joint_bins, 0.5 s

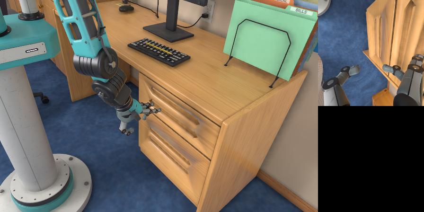R joints -23 74 98 -23 -3 -67, 436 302 81, 1 43 -90, -1 90 43, 44, tips 0 -30 108, 19 86 109, 0 29 109, -19 84 110. Camera 916 -52 621, -59 54 -61, 64 76 6

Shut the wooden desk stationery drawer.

129 127 129 128 128 127 108 128 128 127 128 128 128 128 128 128 128 128 128
